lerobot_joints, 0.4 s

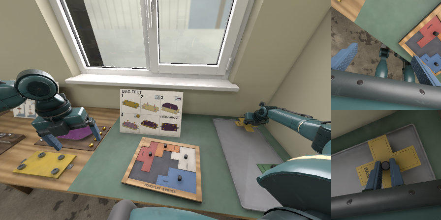R joints 49 72 -67 46 88 -36 7, 474 -738 73, 46 -31 -83, -55 -84 1, 17. L joints 95 45 -85 107 96 -97 62, 437 181 274, 0 0 -100, 0 -100 0, 110. Torso joints 392. Base. Head -18 36. Camera 113 -27 586, 77 -25 -59, -31 -95 0
{"right_j1.pos": 48.7, "right_j2.pos": 71.9, "right_j3.pos": -67.0, "right_j4.pos": 45.9, "right_j5.pos": 88.4, "right_j6.pos": -35.8, "right_j7.pos": 7.0, "right_grip.pos": 15, "left_j1.pos": 95.5, "left_j2.pos": 45.2, "left_j3.pos": -85.0, "left_j4.pos": 106.9, "left_j5.pos": 96.4, "left_j6.pos": -97.3, "left_j7.pos": 62.3, "left_grip.pos": 100, "t1.pos": 392.3, "forward.pos": 0.0, "left.pos": 0.0, "turn_left.pos": 0.0, "pan.pos": -18.1, "tilt.pos": 36.0}

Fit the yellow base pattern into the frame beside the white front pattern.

{"right_j1.pos": 44.4, "right_j2.pos": 84.6, "right_j3.pos": -68.6, "right_j4.pos": 75.6, "right_j5.pos": 81.1, "right_j6.pos": -32.6, "right_j7.pos": 18.0, "right_grip.pos": 0, "left_j1.pos": 95.5, "left_j2.pos": 45.2, "left_j3.pos": -85.0, "left_j4.pos": 106.9, "left_j5.pos": 96.3, "left_j6.pos": -97.3, "left_j7.pos": 62.3, "left_grip.pos": 100, "t1.pos": 392.3, "forward.pos": -0.1, "left.pos": -0.1, "turn_left.pos": 0.0, "pan.pos": -18.1, "tilt.pos": 36.0}
